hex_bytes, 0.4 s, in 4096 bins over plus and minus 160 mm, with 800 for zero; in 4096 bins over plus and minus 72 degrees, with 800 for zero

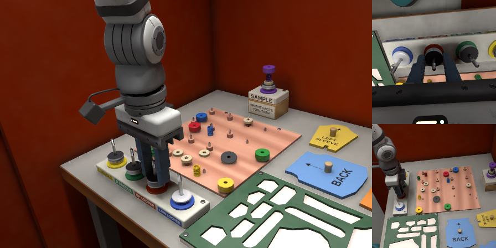R -81 324 473, 0 100 0, -71 0 70, 31. Base. Camera 368, -4 45 89, 100 9 0

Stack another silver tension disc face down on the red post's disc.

7FD802833800800800CB8800800800
